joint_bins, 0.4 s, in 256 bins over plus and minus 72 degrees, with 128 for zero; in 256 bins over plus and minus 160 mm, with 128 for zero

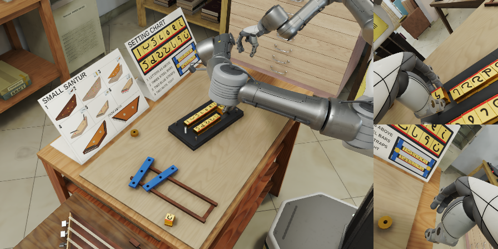R joints 82 73 -87 129 51 -77 100, 624 -258 963, 0 0 -100, 96 -29 0, 40, tips 14 23 134, 26 79 135, 7 79 135, -11 43 71. L joints 92 32 -86 83 126 -102 -129, 579 74 908, 0 -1 -100, 96 -29 0, 20, tips 15 -32 134, 26 -68 136, 7 -69 135, -11 -46 60. Torso joints 661. Base. Camera 163 1063 1843, 36 -62 -70, -86 -50 0

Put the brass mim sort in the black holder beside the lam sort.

128 128 128 128 128 128 128 100 128 128 128 128 128 128 128 128 128 128 128 128 128 128 128 128 128 128 127 14 128 128 128 128 128 128 128 128 128 128 128 128 127 128 128 128
